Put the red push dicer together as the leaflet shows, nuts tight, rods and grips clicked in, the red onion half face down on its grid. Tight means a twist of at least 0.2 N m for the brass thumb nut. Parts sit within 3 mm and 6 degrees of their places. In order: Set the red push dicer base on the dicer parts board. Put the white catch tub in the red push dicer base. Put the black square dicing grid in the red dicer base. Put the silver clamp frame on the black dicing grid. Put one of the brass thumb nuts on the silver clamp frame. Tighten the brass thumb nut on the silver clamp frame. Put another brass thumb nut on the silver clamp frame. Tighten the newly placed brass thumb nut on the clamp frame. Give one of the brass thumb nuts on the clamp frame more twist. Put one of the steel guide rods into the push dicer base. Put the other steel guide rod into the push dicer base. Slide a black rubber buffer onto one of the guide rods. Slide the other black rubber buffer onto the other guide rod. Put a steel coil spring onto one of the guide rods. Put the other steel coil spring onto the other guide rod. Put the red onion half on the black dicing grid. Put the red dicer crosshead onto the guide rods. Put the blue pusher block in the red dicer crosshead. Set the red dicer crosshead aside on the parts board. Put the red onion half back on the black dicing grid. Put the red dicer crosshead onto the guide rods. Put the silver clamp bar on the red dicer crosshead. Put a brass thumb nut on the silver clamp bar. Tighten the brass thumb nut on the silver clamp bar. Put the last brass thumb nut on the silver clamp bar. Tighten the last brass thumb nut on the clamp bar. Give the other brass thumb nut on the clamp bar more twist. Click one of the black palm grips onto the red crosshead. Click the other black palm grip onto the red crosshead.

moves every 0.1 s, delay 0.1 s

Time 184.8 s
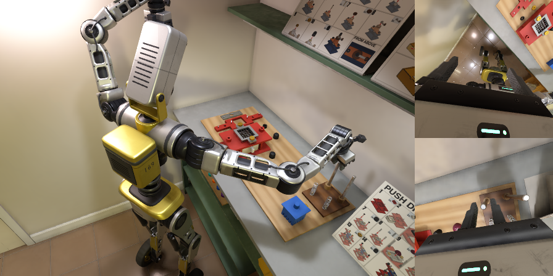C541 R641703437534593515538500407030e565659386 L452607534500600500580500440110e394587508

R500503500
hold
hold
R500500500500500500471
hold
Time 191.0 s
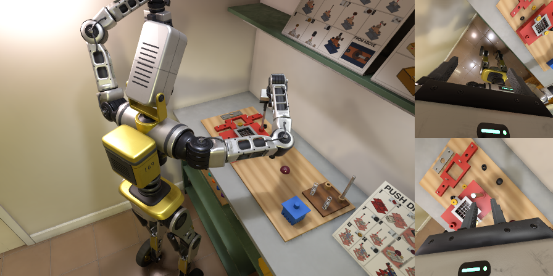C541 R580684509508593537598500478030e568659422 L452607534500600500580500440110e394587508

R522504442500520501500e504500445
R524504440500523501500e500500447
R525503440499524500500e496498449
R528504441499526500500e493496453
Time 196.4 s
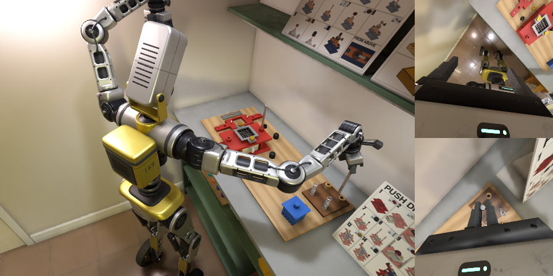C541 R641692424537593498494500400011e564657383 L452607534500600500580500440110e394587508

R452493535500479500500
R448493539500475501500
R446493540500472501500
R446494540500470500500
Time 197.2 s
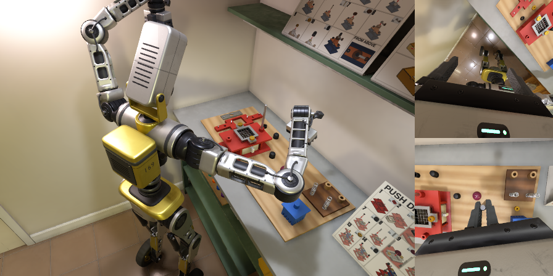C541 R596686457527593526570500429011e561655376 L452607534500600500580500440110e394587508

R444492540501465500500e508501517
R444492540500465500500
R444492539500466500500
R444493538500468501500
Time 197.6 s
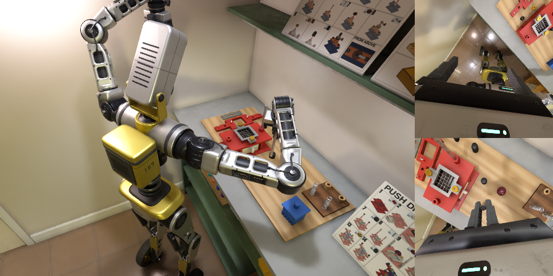C541 R572683474511593536596500473011e565656386 L452607534500600500580500440110e394587508

R444493538501469501500
R445493537501471500500e508501546
R445493537501473500500e506501548
R448494535500476500500e503500549
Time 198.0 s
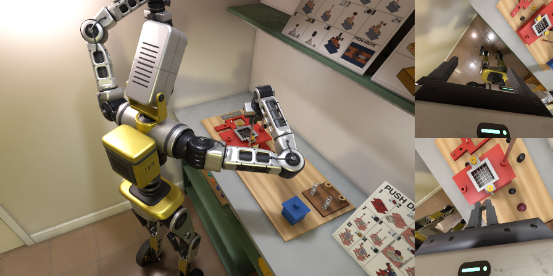C541 R548680490494593537599500516011e569658406 L452607534500600500580500440110e394587508

R453495531500480500500
R463497525500486500500
R473501517500492500500
R484502510
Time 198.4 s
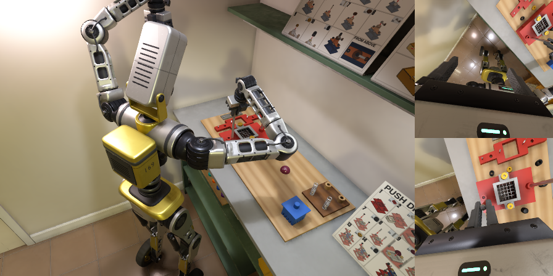C541 R531679501486593534593500538011e568658423 L452607534500600500580500440110e394587508

R494501504501499501500
R499500501
hold
hold
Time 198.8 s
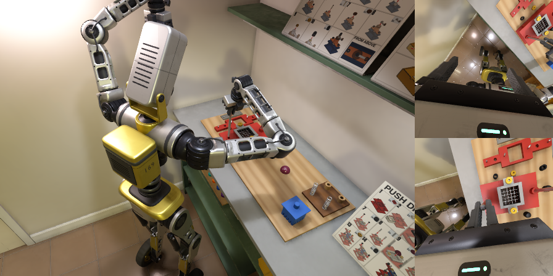C541 R529680502485593535592500539011e568658424 L452607534500600500580500440110e394587508

hold
hold
R500499499
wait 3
R500503499500500499500
R500506499
R500508499
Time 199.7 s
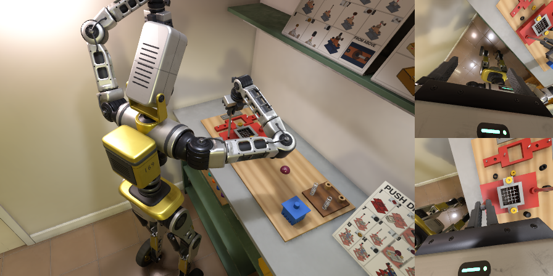C541 R529681502486593535592500539011e568659424 L452607534500600500580500440110e394587508

R501507499
R501508500
R500510500
R500511500
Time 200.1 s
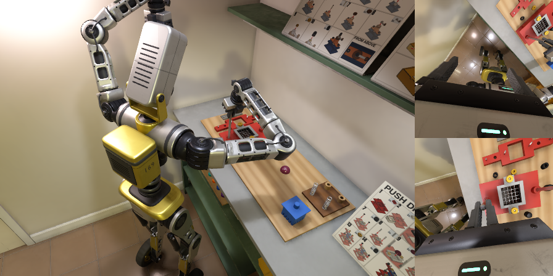C541 R530684502486593535592500539011e568661423 L452607534500600500580500440110e394587508

R500510500
R500507500
R500507500
hold
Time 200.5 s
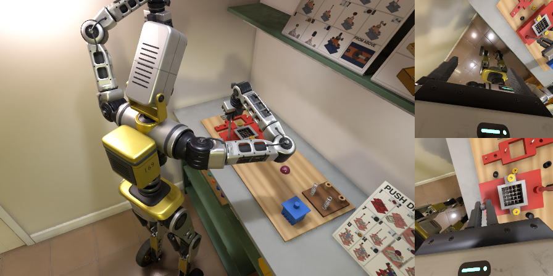C541 R529687502486593535592500539011e568662422 L452607534500600500580500440110e394587508

R500506500499500500500
R500503500
R500499500
R500498500
hold
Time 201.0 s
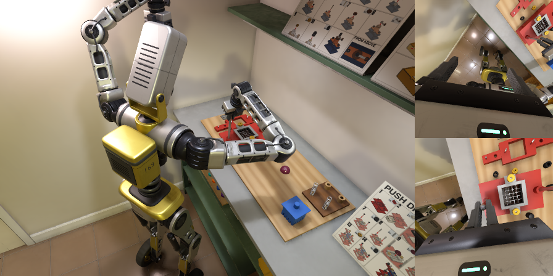C541 R529687502486593535592500539011e568662423 L452607534500600500580500440110e394587508

hold
R500499500500500500519
hold
hold
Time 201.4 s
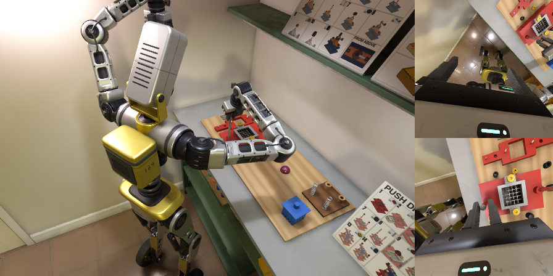C541 R529687502486593535592500538030e568662422 L452607534500600500580500440110e394587508

hold
hold
hold
R500488500
R501477499499501499500
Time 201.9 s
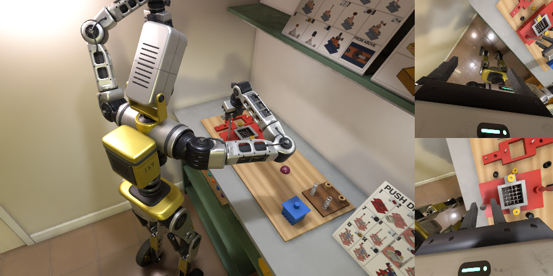C541 R530685502486593535592500539030e568661423 L452607534500600500580500440110e394587508

R507475496499504499500
R515481493499508500500
R528486487498513500500
R539489481497517499500
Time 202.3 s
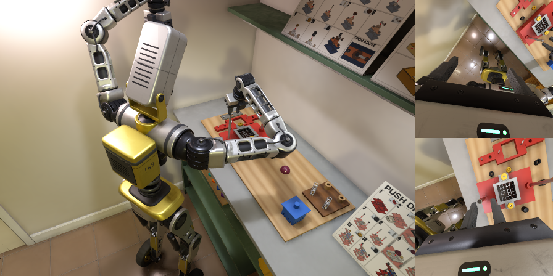C541 R536676499490593534596500528030e568656421 L452607534500600500580500440110e394587508

R547493477496521499500
R550495475496523500500e503493469
R547496476497520500500
R540497479498515499500
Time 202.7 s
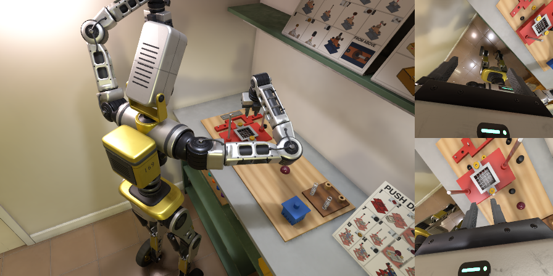C541 R556673488501595531600500497030e569654409 L452607534500600500580500440110e394587508

R530498485498509499500
R521499490499504500500
R511499495
R504500498
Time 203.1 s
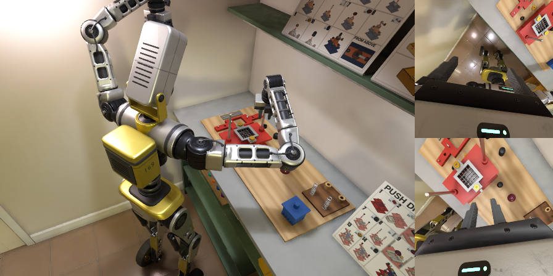C541 R566673484503596529599500488030e569654404 L452607534500600500580500440110e394587508

hold
hold
hold
B500500494
B500500484
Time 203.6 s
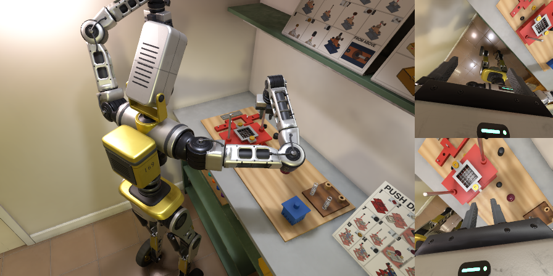C541 R567673483504596529599500488030e569654403 L452607534500600500580500439110e394587509

B500500472
R500500499500501500500 B500500462
R500500499 B500500452
R500500499 L501500500 B500500443
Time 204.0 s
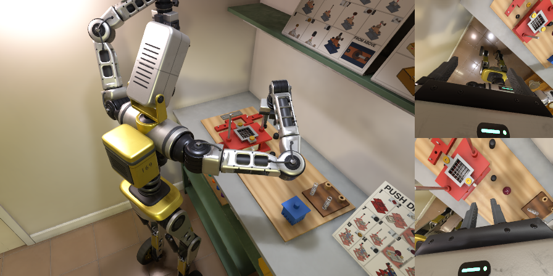C541 R571673469507596529597500476030e564654389 L463607532500600500573500431110e403587513

R501500499 B500500435
L501500499 B500500429
R500500499 B500500425
B500500422
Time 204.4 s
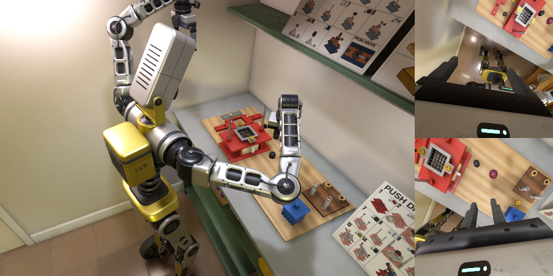C541 R576673441513596526590500457030e552654365 L484607526500600500557500418110e421587520

B500500421
B500500422
B500500425
B500500430
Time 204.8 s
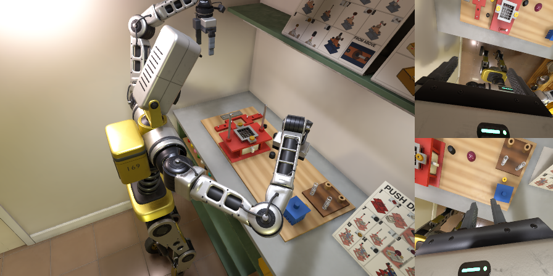C541 R574673410519596523577500437030e533654341 L504607513500600500536500407110e441587523

B500500436
B500500443
B500500451
R500500501 B500500461
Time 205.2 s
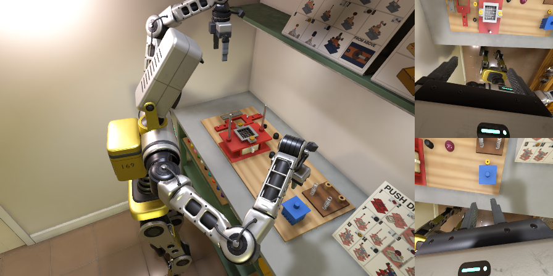C541 R568673387523596519565500424030e516654326 L517607501500600500519500402110e457587521

L500500501 B500500472
B500500484
R501500502 L499500502
L499500501
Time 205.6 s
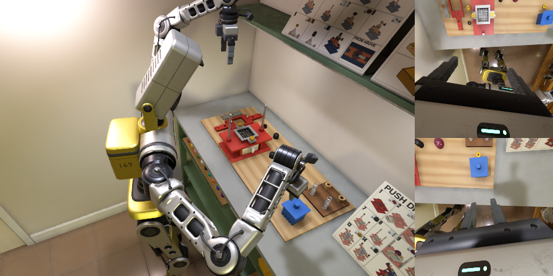C541 R565673380524596518561500421030e510654323 L521607497500600500513500401110e462587521

hold
hold
hold
L500501500
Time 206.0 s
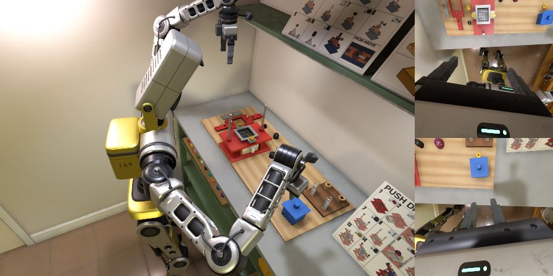C541 R565673381524596518561500421030e510654323 L520607497500600500513500401110e462587521

L502506501500501501500
L504514502500502503500e508506509
L505522502501503504500e512510515
L506530502501503505500e515514519
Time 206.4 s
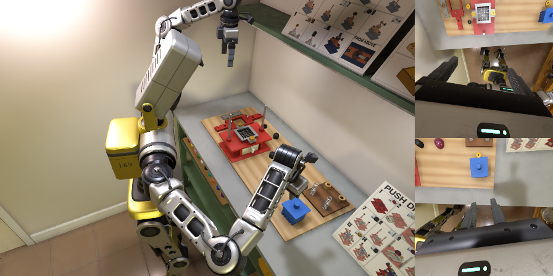C541 R565673381524596518561500421030e510654323 L522613498496600501511501401110e465589524

L506536502501504505500e517519522
L505542503500506504500e519525526
L503545503500507503500e518530530
L500546503500506501500e517534531
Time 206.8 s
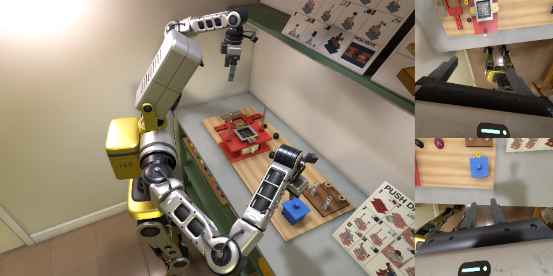C541 R565673381524596518561500421030e510654323 L524631499490599502502502400110e472600535

L498546503500505499500e513538532
L496546504499505496500e509542531
L495543505498503493500e503545531
L493539505497501491500e497545529
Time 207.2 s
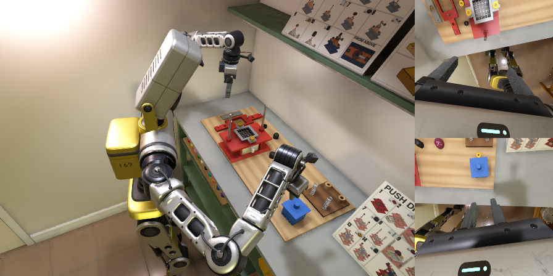C541 R565673381523596518561500421030e510654323 L522650501496600502496502400110e476618549

L492535506497499489500e492543525
L491531507498498487500e486541522
L491527508499496487500e482538520
L491523508499495487500e480532515
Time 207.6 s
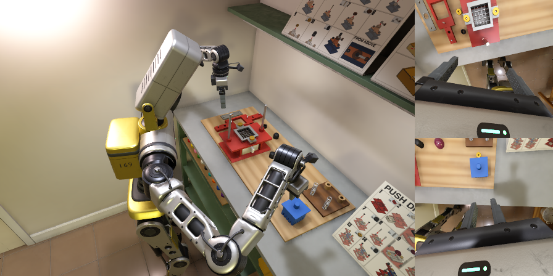C541 R565673381523596518561500421030e510654323 L519664504515599499499499400110e471635559

L492518509500494487500e478526512
L492514508501494488500e478521510
L492511507501495490500e480517507
L493509506501496492500e483514505
